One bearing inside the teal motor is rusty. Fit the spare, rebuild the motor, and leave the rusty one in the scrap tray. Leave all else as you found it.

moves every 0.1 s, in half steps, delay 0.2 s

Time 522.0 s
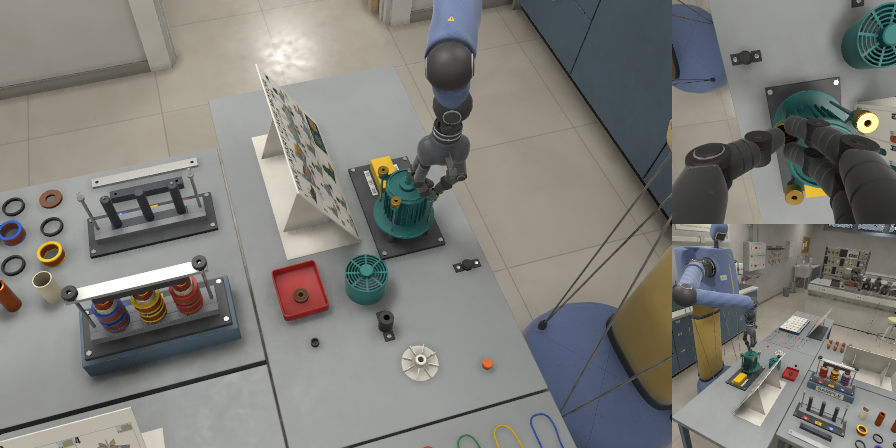C556 R557787475500600499400500493000t500489676i515509678m485510678e573670576

R504494500501432502500i500506501
R503492497500412500500t500497501e497480497
R504500498501402497500i500501500e498494501
R501496497500400500500
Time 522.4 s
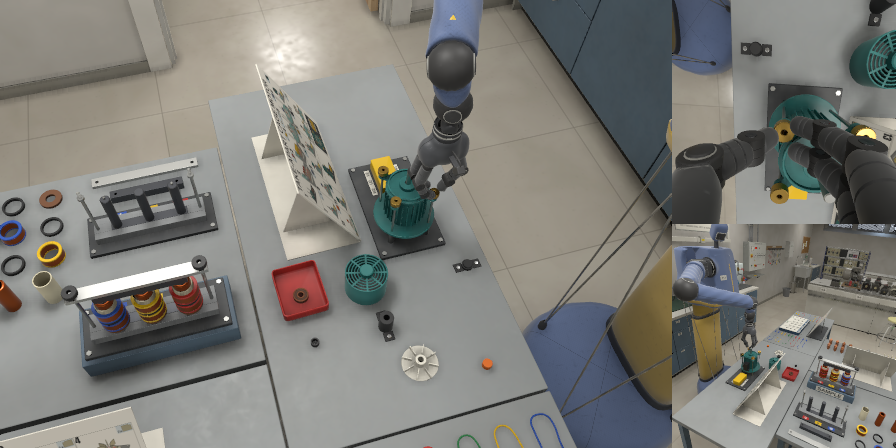C556 R557787475500600500410500457012t500482677i515517678m485516678e572663574

R502498499500400500500t500501500e501490502
R504498498500402500500
R501496497500400500500
R504496498500400500500e501490502
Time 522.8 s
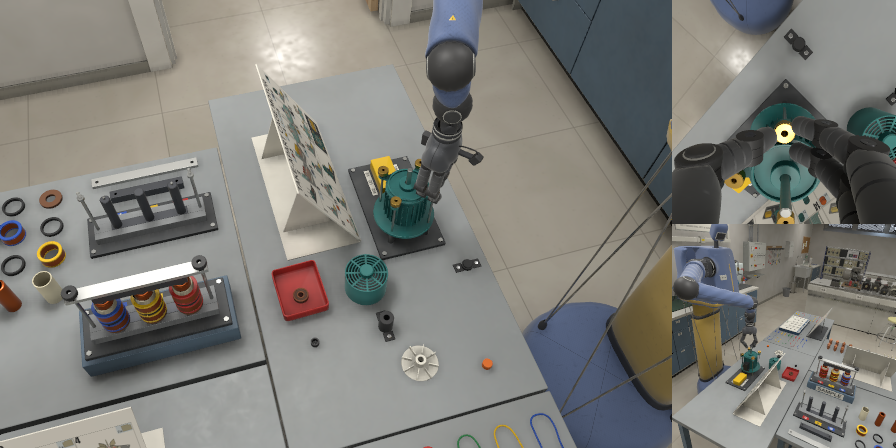C556 R557787475500600500460500408013t500481677i515517678m485517678e571661574

R504498498500402500500
R504498498500400500500
R504500498500400500500e503496501
R502496499498400501500
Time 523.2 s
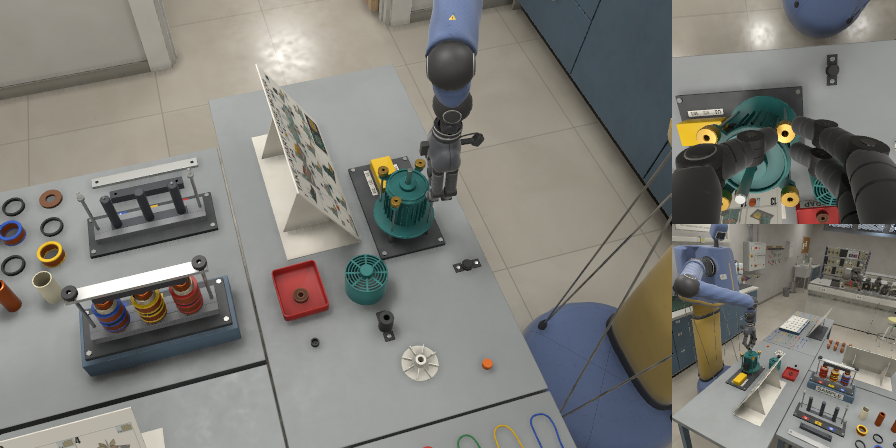C556 R557787475500600500531500405012t500482677i515517678m485517678e571660573

R502496499500400500500e501488502
R502494499500402500500
R503498497500402500500
R504502498500406500500
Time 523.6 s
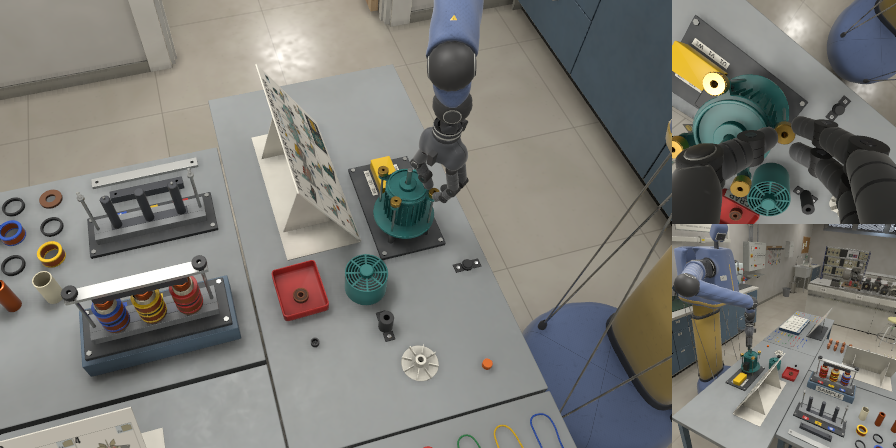C556 R557786475500600500586500449012t500482677i515517678m485517678e570657572

R502496499500406500500
R504496498500404500500
R504496498500402500500
R503496497498402501500
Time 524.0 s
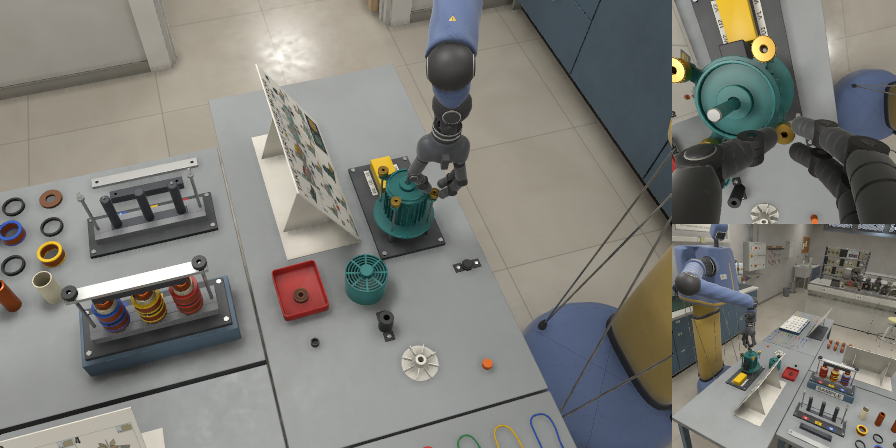C556 R557787475500600500599500516012t500482677i515517678m485517678e570657572

R501496497498400501500e504490505
R502498499500400500500
R502496499500400500500
R503496497500400500500e500490500
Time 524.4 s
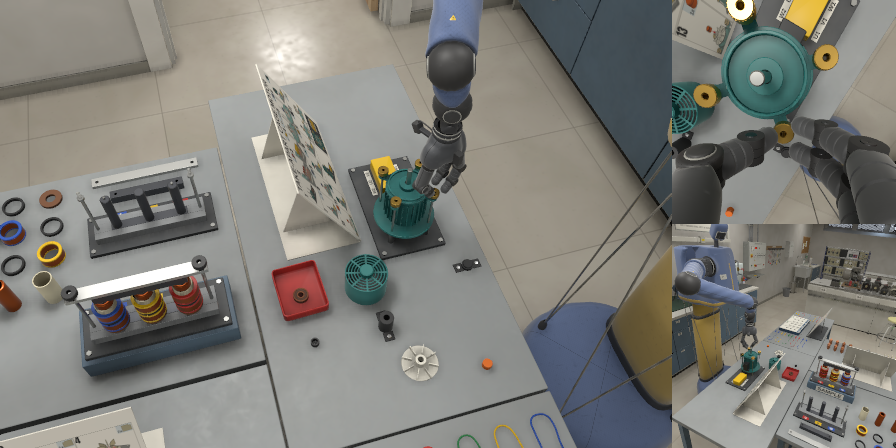C556 R557787475500600500564500577012t500482677i515517678m485517678e570655571

R504498498500402500500
R504498498500402500500
R504498498500400500500e502490504
R502498499500400500500
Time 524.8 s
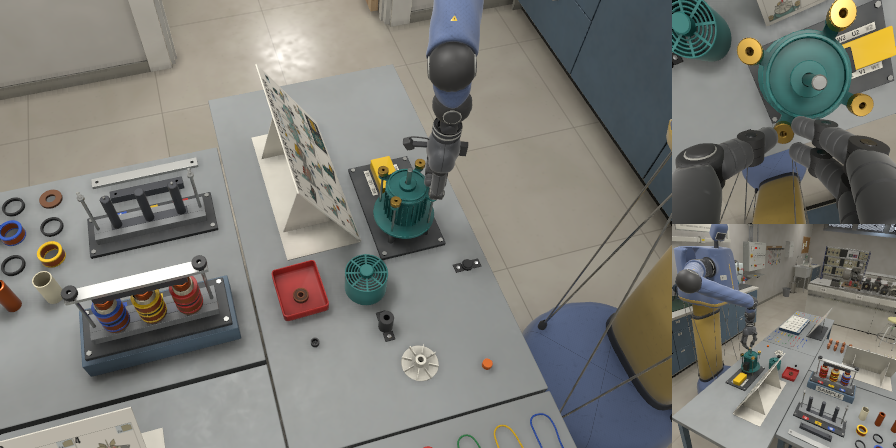C556 R557787475500600500496500600012t500482677i515517678m485517678e569653571

R502498499500400500500
R501500497500402500500e500492500
R503500497498402501500
R504498498500430500500
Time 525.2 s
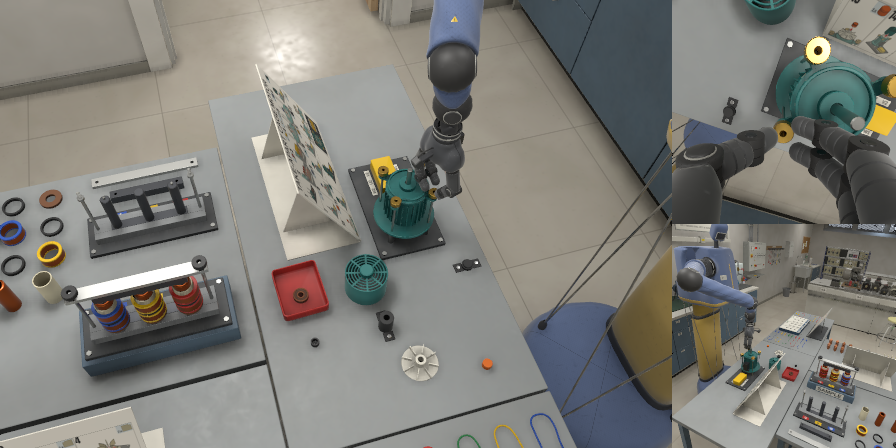C556 R557787475500600500431500572012t500482677i515517678m485517678e569651569

R504498500500470500500
R502496499500492500500
hold
hold
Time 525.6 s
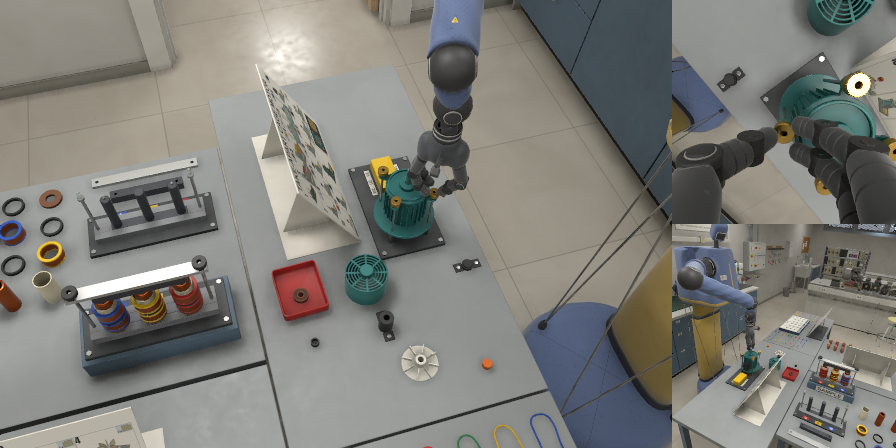C556 R557787475500600500408500539012t500482677i515517678m485517678e569650569

Rt500502500i500498500m500499500
R501498497500502500500t500505500i500495500m500495500
R501498497500504500500t500505500i500495500
R502498499500508500500t500505500i500495500m500495500
R502498499500520500500t500506500i500495500m500495500e502500499
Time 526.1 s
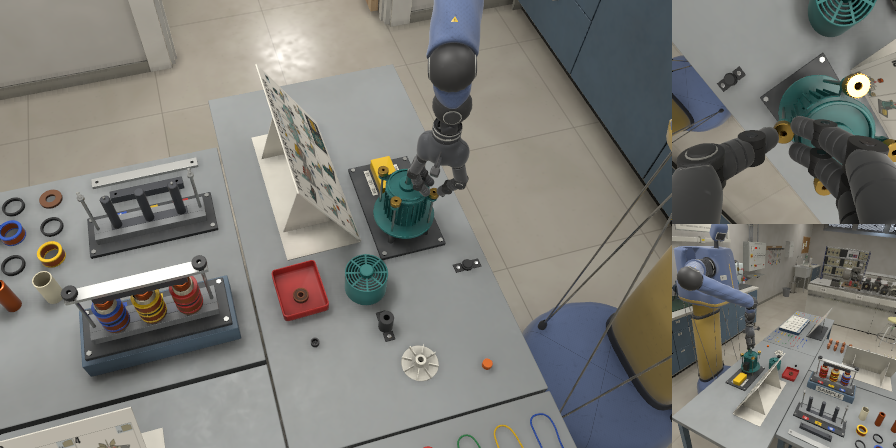C556 R557787475500600500408500539008t500484677i515515678m485515678e569650569

R502498499500536500500t500506500i500495500m500495500
R502498499501562502500t500502499i500499500m500499500
R502500499501588502500t500505498i500497499m500497499
R502502499500598500500t500508496i500494497m500495497e503512507
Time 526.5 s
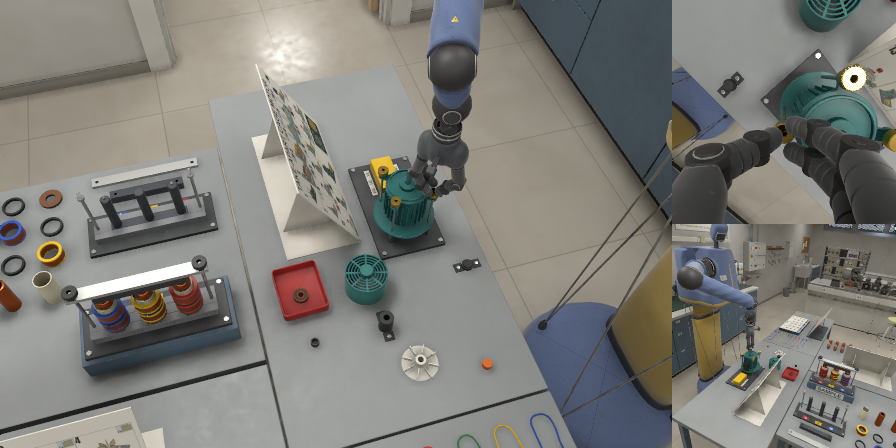C556 R557787475500600500417500556000t500489677i515509679m485509678e569650570

R502500499500602500500t500511495i500492496m500493497
R501500497503600501500
R501500497503600501500
R501500497501600502500e504516505
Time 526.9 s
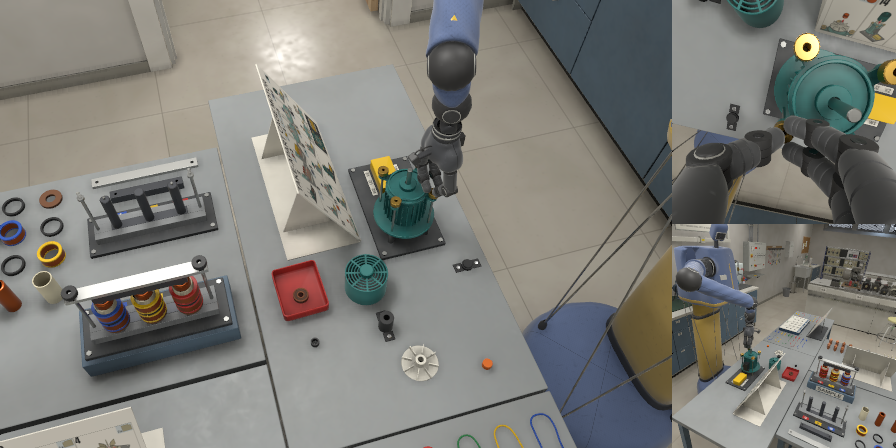C556 R557787475500600499473501596000t500489677i515509678m485509678e569653571

R502500499501602502500
R500500500500602500500e505512507
R500500500500602500500
R500500500503600501500
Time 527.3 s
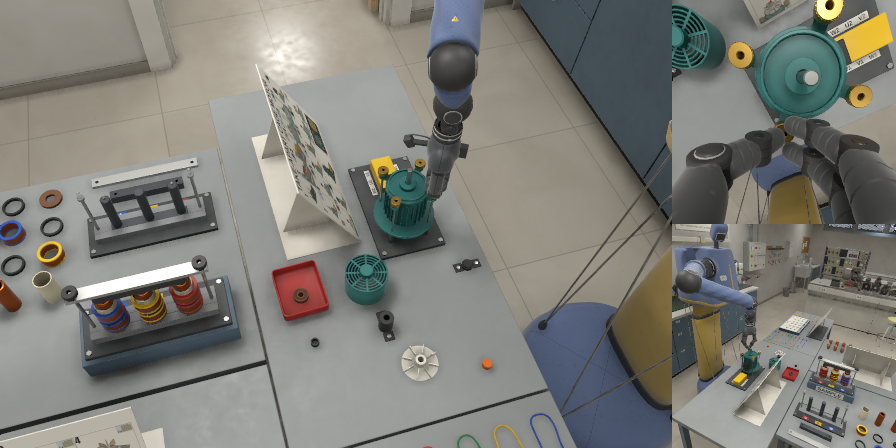C556 R557787475500600500543500590000t500490676i515510678m485509678e570655572

R500500500503602501500e503512507
R500500500501602502500
R500500500501600502500
R500500500500600500500e504512505
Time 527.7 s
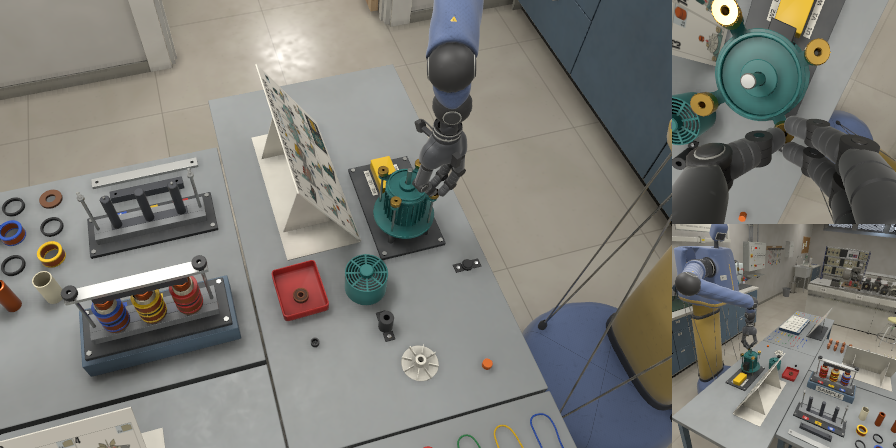C556 R557787475500600500592500539000t500490676i515510678m485510678e570657572

R500500500502600499500
R502500499503600501500
R502500499503602501500
R503500501501602502500
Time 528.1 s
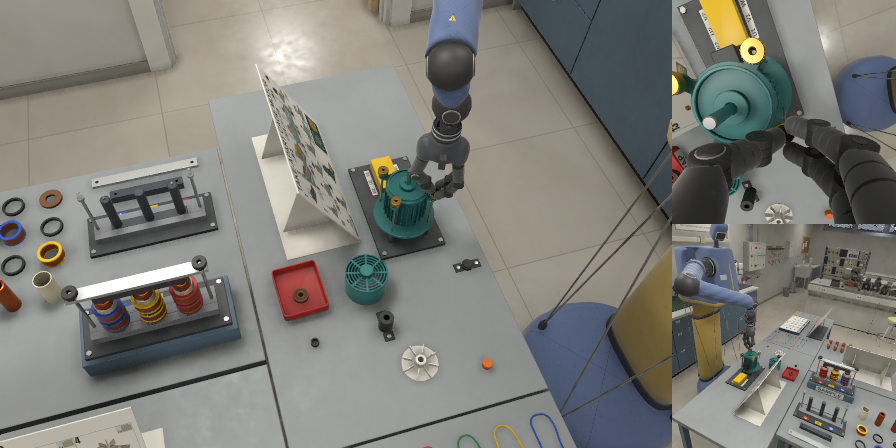C556 R557787475501600500595499469000t500490676i515510678m485510678e571660573

R503500501501602502500
R502500499500602500500e502504504
R502500499502600499500
R502500499502602499500
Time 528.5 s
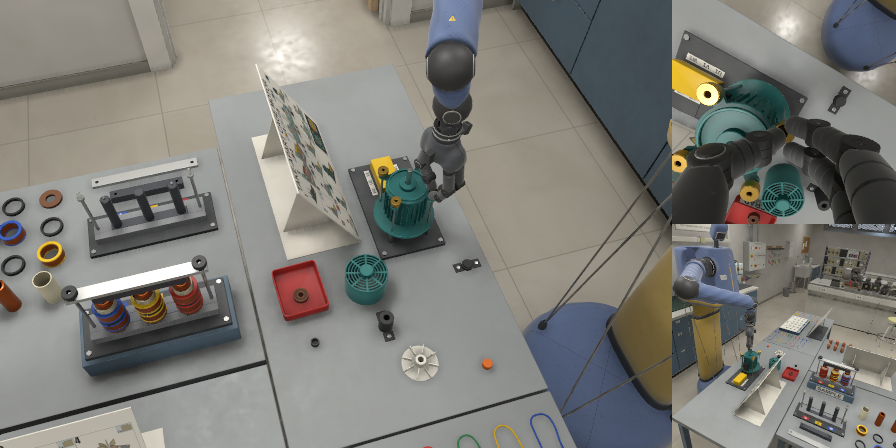C556 R557787475500600500551500414000t500490676i515510678m485510678e571662574

R502500499503600501500e502512506
R502500499501600502500
R502500499501600502500
R502500499500600500500e504508505
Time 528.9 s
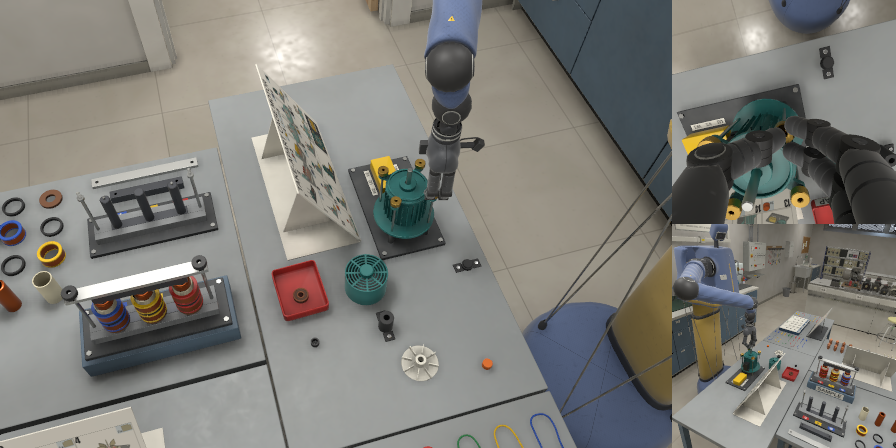C556 R557787475500600500481500402000t500490676i515510678m485510678e572664574

R502500499500602500500
R502500499502600499500
R502500499502602499500
R502500499500600500500e504504505
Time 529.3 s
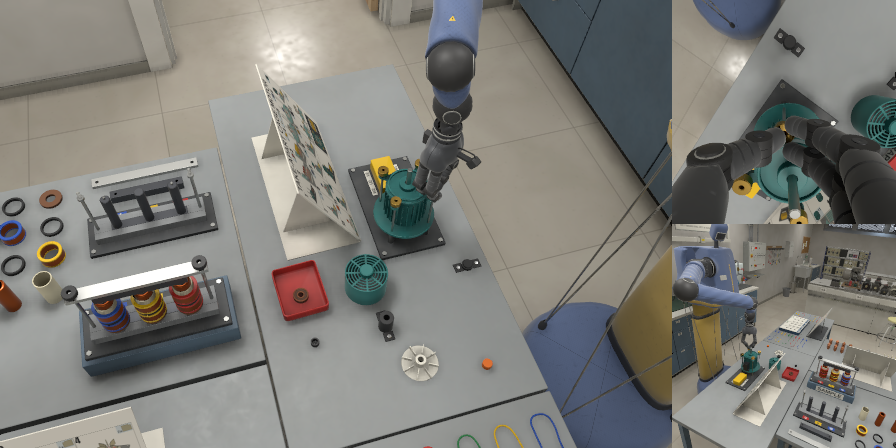C556 R557787475500600500421500439000t500490676i515510678m485510678e572666575

R502500499501568502500
R502500499501528502500
hold
hold
